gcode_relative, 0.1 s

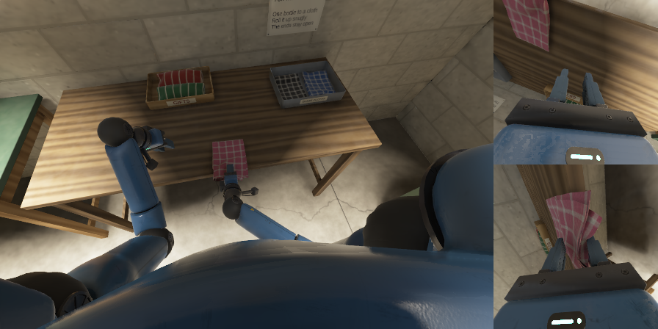R 477 -17 17, 87 -6 -50, -50 4 -87, 42. L 545 201 177, 37 -24 -90, 0 97 -26, 30. Base. Camera 94 -13 770, 47 -9 -88, -19 -98 0

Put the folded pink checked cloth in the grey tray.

T1 G91 G1 X0.1 Y-0.3 Z-0.4 A0.0 B0.0 C0.0 S37.8
